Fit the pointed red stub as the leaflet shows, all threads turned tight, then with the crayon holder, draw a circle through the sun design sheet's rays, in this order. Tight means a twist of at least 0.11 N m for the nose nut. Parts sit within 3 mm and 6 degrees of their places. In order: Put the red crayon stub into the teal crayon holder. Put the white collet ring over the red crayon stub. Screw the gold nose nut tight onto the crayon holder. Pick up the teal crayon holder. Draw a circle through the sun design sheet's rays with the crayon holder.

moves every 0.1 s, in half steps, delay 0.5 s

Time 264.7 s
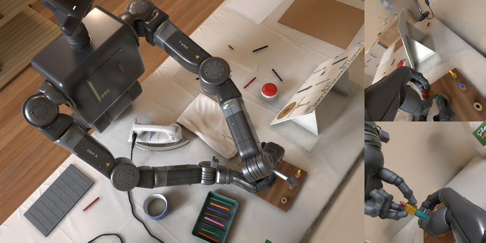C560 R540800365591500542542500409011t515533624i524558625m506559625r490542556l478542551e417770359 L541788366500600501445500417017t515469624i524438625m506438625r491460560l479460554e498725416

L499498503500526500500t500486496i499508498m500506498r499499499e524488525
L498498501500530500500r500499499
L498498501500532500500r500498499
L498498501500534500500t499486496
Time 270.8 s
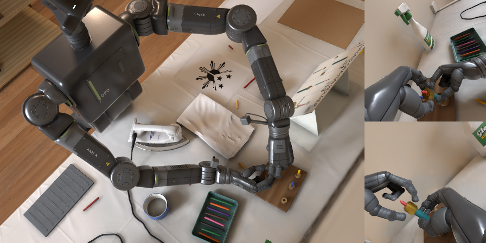C560 R540801365591500542542500409011t516533624i524559625m507559625r490543556l478542551e417770359 L541789366500600501495499600032t515476624i524430625m506429625r490460566l478461560e521719461

L500498500500418500500
L499496498500402500500
L497498499499392498500e480510427
L497498499499388498500
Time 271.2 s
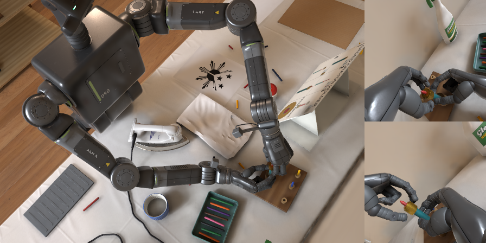C560 R540800365591500542542500409011t516533624i524559625m507559625r490543556l478542551e417770359 L540789366499600500455499589032t515476624i524430625m506429625r490460566l478461560e521711461

L498496501502384499500e462514407
L496498501503384501500
L494498502502386499500
L494500502502388499500e435528404
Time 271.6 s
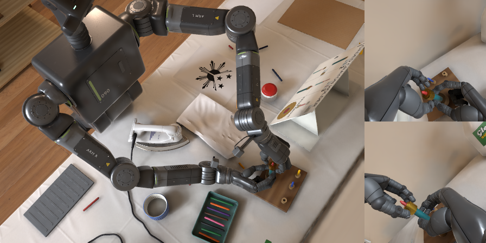C560 R540800365591500542542500409011t516533624i524559625m507559625r490543556l478542551e417770359 L541789366499600500412499548032t515476624i524430625m506429625r490460566l478461560e520715456

L494498502503400501500
L494496500501414502500t500499500i500501500m500502500
Rt502519494i498491497m499491496 L494498502500446500500t500495500i500504500m500505500
L496498501500476500500m500505500
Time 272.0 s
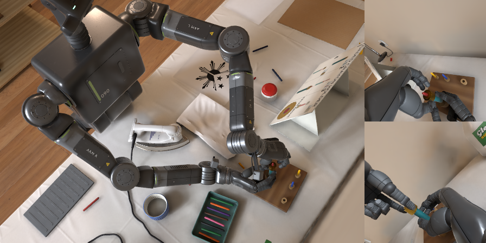C560 R540801365591500542542500409011t516533624i524559625m507559625r490543556l478542551e417770359 L541788366500600499404500472032t515476624i524430625m506429625r490460566l478461560e514718439

Lt500496500i500504500m500505500
L499498503t500496500i500504500m500505500
Lt500501500i500504500m500505500
Li500504500m500506500
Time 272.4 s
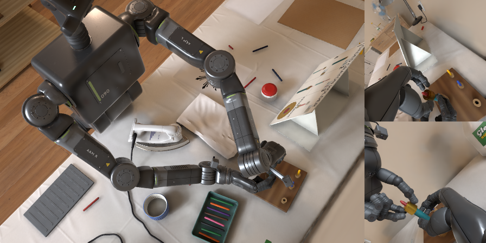C560 R540801365591500542542500409011t516533624i524559625m507559625r490543556l478542551e417770359 L541788366500600499441499419031t515476624i524431625m506431625r490460566l478461560e502723421

Li500505500m500506500
Li500505500m500501500
Li500505500
Lt501494499i499501499m500503498
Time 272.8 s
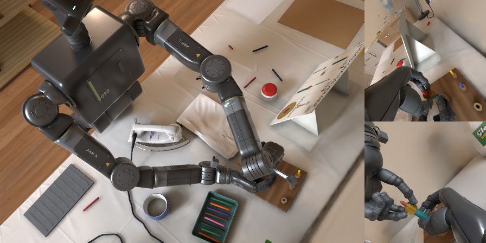C560 R540801365591500542542500409011t516533624i523559625m506559625r490543556l478542551e417770359 L541789366500600499445499416020t515471624i524436625m506437626r490460566l478461560e499724417

Lt501489498i499503499m500506498r500500497l501499498
Li499503498
Lt501489497i499505498r500500497l501500497
Lm499506497r500500497l500500498
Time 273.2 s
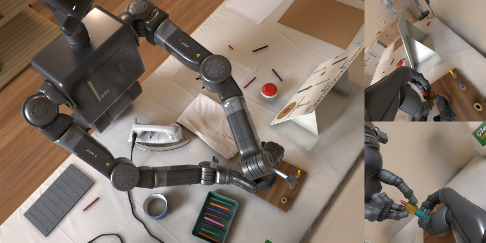C560 R540800365591500542542500409011t516533624i523559625m506559625r490543556l478542551e417770359 L541789366500600499445499416019t515474624i524440626m506441626r490460566l478461560e499724418

Lr500500497l500500498
Lr500500497l500500498
Lm500506498r500500497l501499498
L496496501500504500500t501489498l501499498
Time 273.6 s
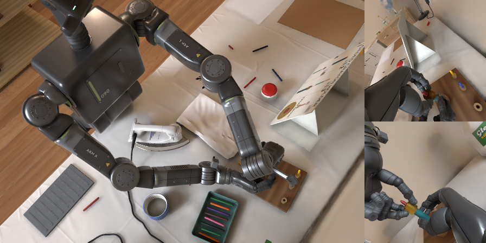C560 R540801365591500542542500409011t516533624i523559625m506559625r490543556l478542551e417770359 L541789366500600499445499416016t515472624i524440625m507442626r490460563l479460557e499724418

L497496499500512500500t501489497i499506498r500499497l500499498
L497498499499520498500l500500498
L497498499499526498500t501488497l500500498
L498498501500530500500r499499499l500499498
L498498501500532500500t500488497m500507497
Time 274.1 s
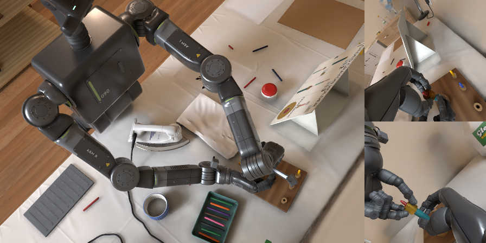C560 R540800365591500542542500409010t516533624i523559625m506559625r490543556l478542551e417770359 L541789366500600499445499417016t515472624i524440625m506442625r490460559l479460554e499724418

L498498501500534500500i499507498r500499499e524486525
L498496501500536500500r500498499
L497496499500540500500t500487497m499507497
L497498499500542500500i498507498
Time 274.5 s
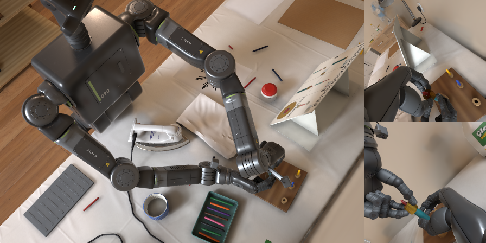C560 R540801365591500542542500409010t516534624i523559625m506559625r490543556l478542551e417770359 L541789366500600500433500425016t515471624i524440625m506442626r490459557l479459552e502723421

L498498501500546500500
L498498501500550500500
L498498501498554501500e527484544
L497498499498560501500
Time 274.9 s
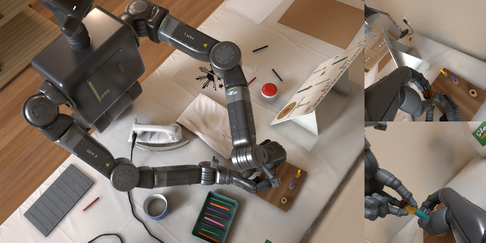C560 R540800365591500542542500409010t516534624i523559625m506559625r490543556l478542551e417770358 L541789366500600500417500444016t515471624i524440625m507442625r490457556l478458551e507721427

L497498499500570500500
L497498499500588500500
L497498499500600500500e529486581
L496498501498610501500
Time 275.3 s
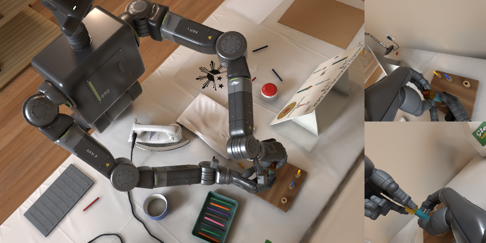C560 R540801365591500542542500409010t516533624i523559625m506559625r490543556l478542551e417770358 L541789366500600500403500474016t515471624i524439625m506442625r490457556l478458551e512719435

L496498499498608501500e518488568
L496498499498592501500e510482545
L496498499500576500500
L496498499500568500500t499487496
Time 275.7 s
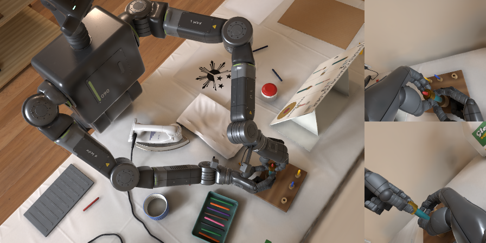C560 R540801365591500542542500409010t516533624i523559625m506559625r490543556l478542551e417770359 L541789366500600500404500527016t515471624i523439625m506442625r490457556l478458551e518716446

L497498499498566501500
L497498499498564501500
L498498501500562500500
L496498499500560500500
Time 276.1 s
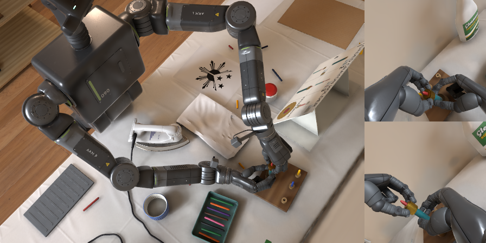C560 R540800365591500542542500409010t516533624i523559625m506559625r490543556l478542551e417770358 L541789366500600500442500582016t515471624i523439625m506442625r490457556l478458551e521713459

L496496499498558501500
L494496500498554501500
L496498501499550498500
L496498499499546498500
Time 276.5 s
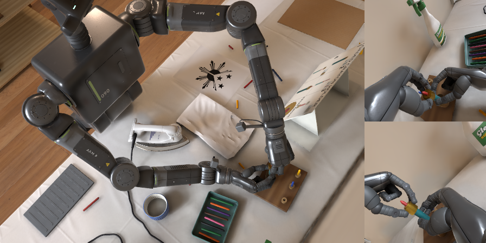C560 R540801365591500542542500409011t516533624i523559625m506559625r490543556l478542551e417770359 L541789366499600500483500599015t514471624i523440625m506442625r490457556l478458551e521715462

L496496499500536500500
hold
L496498501500506500500
hold
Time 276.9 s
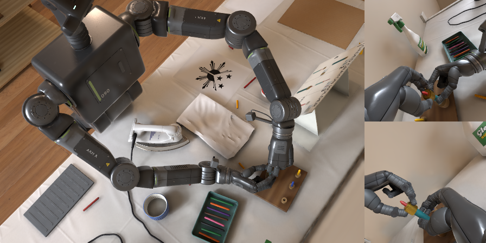C560 R540800365591500542542500409011t516533624i523559625m506559625r490543556l478542551e417770359 L540789366499600500522500598015t514471624i523440625m506442626r490457556l478458551e520724459

hold
L498496501500514500500
L497496499500526500500
Rt501519492i499492497 L497498499500532500500
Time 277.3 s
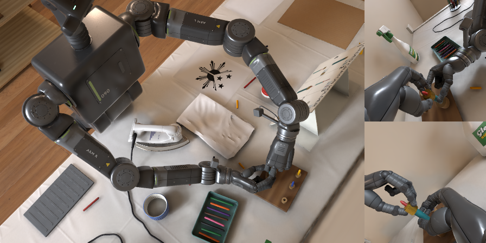C560 R540800365591500542542500409011t515533624i523559625m506559625r490543556l478542551e417770359 L540789365499600500541500591015t514471624i523440625m506442626r490457556l478458551e519727454

L496498499500532500500
L496496501499530498500
L496496501499526498500t501490497i499505498m500505497
L496496501500516500500t500497499i500502499m500502499
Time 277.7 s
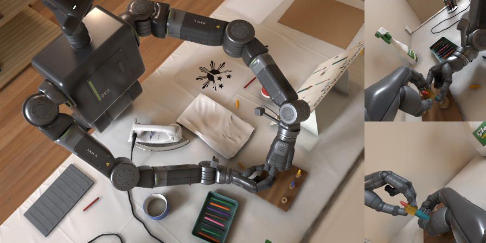C560 R540800365591500542542500409011t515533624i523558625m506559625r490543556l478542551e417770359 L540789366499600500546501589015t514471624i523440625m506442626r490457556l478458551e518727453

Lt500501500i500499500m500499500
Lt500501500i500499500m500499500
Lt500502500i500498500m500498500
Lt500502500i500498500m500497500
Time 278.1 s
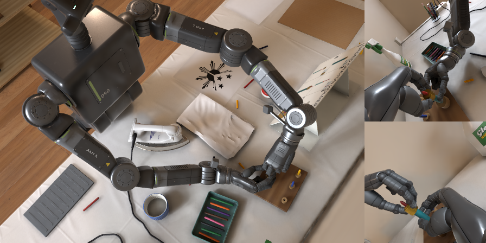C560 R540800365591500542542500409011t515533624i524558625m506559625r490543556l478542551e417770359 L540789366500600499564501577015t514471624i523440625m506442625r490457556l478458551e516728445

Lt500505500i500494500m500493500r500501501l500501501
Lt501503500m500491500r500501502
Lt501500500m500494500r500502506l501502505
Lr500501504l501501504
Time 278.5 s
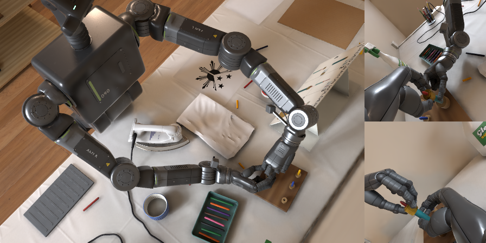C560 R540800365591500542542500409011t515533624i524558625m506559625r490543556l478542551e417770359 L540789366499600499568501573019t514473624i524438625m506441626r490457556l478458551e514728442

L498498501502494499500t501500500i500497500m500498500r500503504l501502504
L500498500501470497500r500501505l500501504e519492540
L498498501501440497500i500498500
L496496501500422500500l500500503e533478590
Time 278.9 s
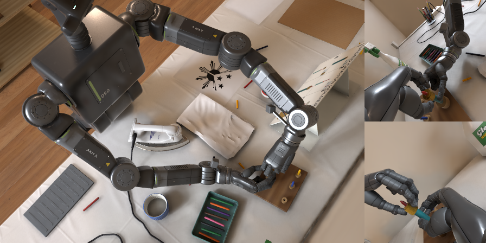C560 R540800365591500542542500409010t515533623i524558625m506559625r490543556l478542551e417770359 L540789366499600500568501574029t514477624i524433625m506433626r490458557l478459552e514728442

Rt502519494 L496496499498416501500
L497496499498418501500r500500501e518454551
L496496499498428501500
L496496499500434500500
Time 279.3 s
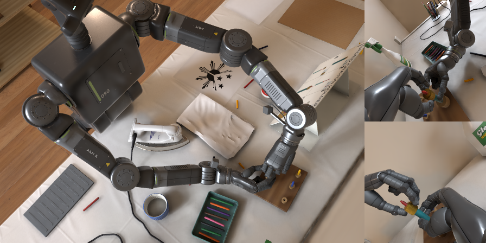C560 R540800365591500542542500409010t515533623i524559625m506559625r490543556l478542551e417770359 L541789366500600501558499582031t515476624i524430625m506430626r490460564l479461557e516728444

L496498499500438500500
L496498499500438500500e499470498
L496498501500438500500e500502500
L498496501500436500500
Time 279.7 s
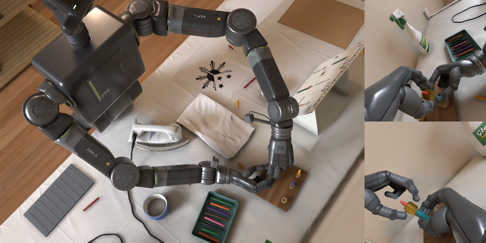C560 R540800365591500542542500409011t515533624i524559625m506559625r490543556l478542551e417770359 L541789366500600500505500600032t515477624i524430625m506430626r490460566l479461560e521722460

L500496500499432498500
L499496498499418498500
L497498499500402500500
L497496499500390500500
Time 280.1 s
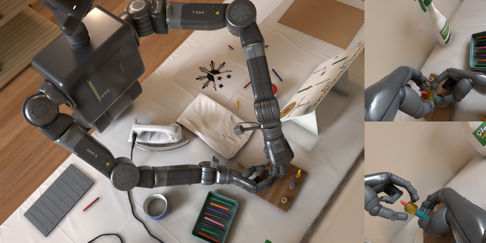C560 R540800365591500542542500409011t515533624i524559625m506559625r490543556l478542551e417770359 L540789366500600500463499593032t515477624i524430625m506430626r490460566l479461560e521712461

L497498499499386498500e470514411
L497498499502384499500
L496498501502384499500
L494498502503386501500e442526400
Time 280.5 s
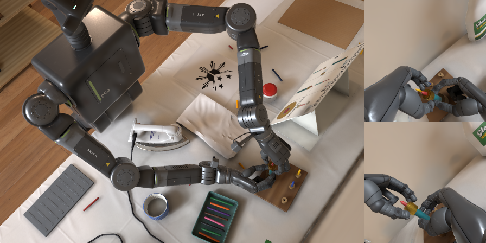C560 R540800365591500542542500409011t515533624i524559625m506559625r490543556l478542551e417770359 L541789366500600500422500563032t515477624i524430625m506430626r490460566l479461560e521714458

L494498502503388501500
L496498499502402499500
L494500502500418500500t500499500i500502500m500503500
L494498502500450500500t500496500i500505500m500506500
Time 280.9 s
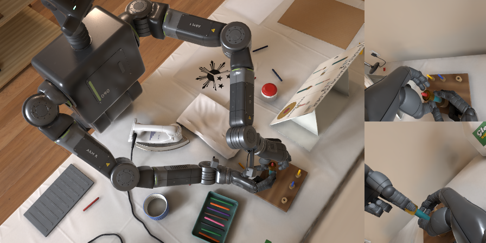C560 R540800365591500542542500409011t515533624i524559625m506559625r490543556l478542551e417770359 L541789366500600499401500489032t515477624i524430625m506430626r490460566l479461560e516717442

Li500505500
Lt500496501i500505500m500506500
Lt500497501i500505500m500506500
Lt500496500i500505500m500506500
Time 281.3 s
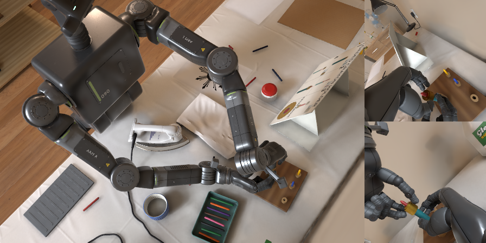C560 R540800365591500542542500409011t515533624i524559625m506559625r490543556l478542551e417771359 L541789366501600500433500426032t515477624i524430625m506430626r490460566l479461560e504723423

L496498501500500500500t500499500i500506500m500501500
Li500506500m500500499
Lt500494498i500502499m500504498
Lt500489497i499503498m500507497r500500498l500499498
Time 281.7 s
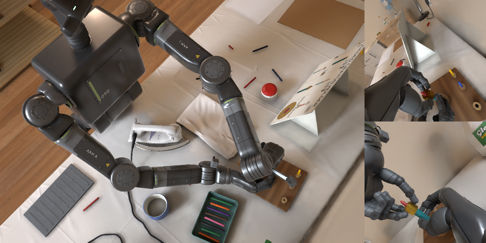C560 R540800365591500542542500409011t515533624i524559625m506559625r490543556l478542551e417771359 L541789366500600500445500417022t515473625i524436626m506437626r490460566l479461560e498725417

Lt500487497i499504498m500508498r500500497l501500497
Li499505498m500507498l501499497
Lr500500497l501499497
Li499506498r500500497
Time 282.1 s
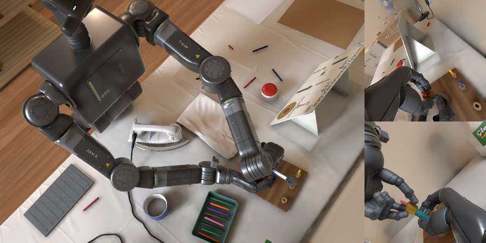C560 R540800365591500542542500409011t515533624i524559625m506559625r490543556l478542551e417771359 L541789366500600500445500417019t515473625i524440626m506438626r490460566l479461560e498725417

Lt500488497l500500498
Lr500500497l500500498
L498498501500504500500t501487496m499508497l500500498
L498498501500512500500r500499497l500499498
